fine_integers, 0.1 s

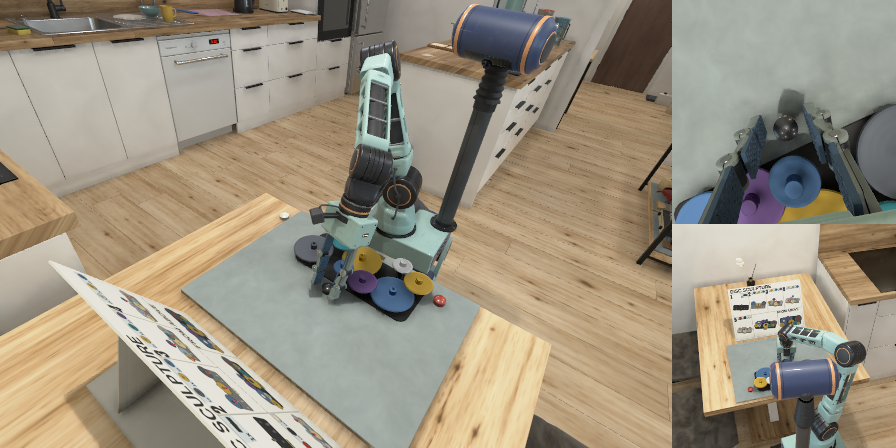R 473 21 799, 30 -7 -95, -27 -96 -1, 46. Base. Camera 931 282 1372, -69 -38 -61, -54 84 9
47284,2096,79873,30434,-4148,4880,4570,0,0,0

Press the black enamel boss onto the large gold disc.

47283,2103,79887,30442,-4148,4879,566,3,0,0
